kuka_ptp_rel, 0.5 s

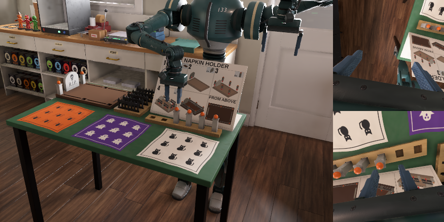R joints 77 16 -91 82 79 -84 65, 479 -27 125, 0 0 -100, 4 -100 0, 44. L joints -15 116 27 110 117 -90 30, 374 371 373, 0 0 -100, 0 -100 0, 110. Torso joints 459. Base. Camera 1599 457 634, -82 -38 -42, -43 90 2

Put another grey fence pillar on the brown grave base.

R: PTP_REL {A1 -4.29, A2 -4.89, A3 -1.76, A4 -7.60, A5 -3.42, A6 3.64, A7 -1.71}
